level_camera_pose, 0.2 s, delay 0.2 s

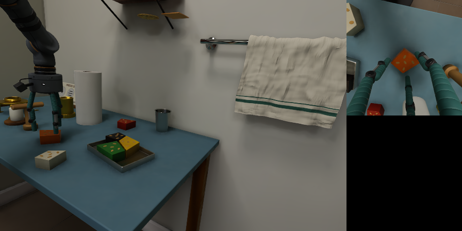R -443 270 681, 0 100 -1, -92 0 -39, 82. Camera 324, 2 26 96, 100 -8 0
R389567420500600499408500461082

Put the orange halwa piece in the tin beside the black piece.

R389569420500600500408500461079
